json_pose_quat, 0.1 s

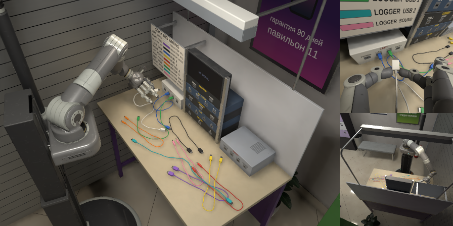R 566 444 127, 71 -31 -64, -30 -95 12, 12, tips 0 -20 158, 30 105 172, 0 15 161, -30 95 176. Camera 146 -994 1338, 25 68 -69, 94 -35 0
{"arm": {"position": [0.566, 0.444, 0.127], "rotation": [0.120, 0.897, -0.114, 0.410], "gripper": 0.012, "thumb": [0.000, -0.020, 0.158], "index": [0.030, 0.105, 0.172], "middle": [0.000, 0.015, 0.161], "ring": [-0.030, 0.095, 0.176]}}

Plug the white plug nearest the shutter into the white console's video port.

{"arm": {"position": [0.583, 0.416, 0.110], "rotation": [0.116, 0.904, -0.100, 0.399], "gripper": 0.000, "thumb": [0.000, -0.016, 0.156], "index": [0.030, 0.108, 0.170], "middle": [0.000, 0.008, 0.158]}}
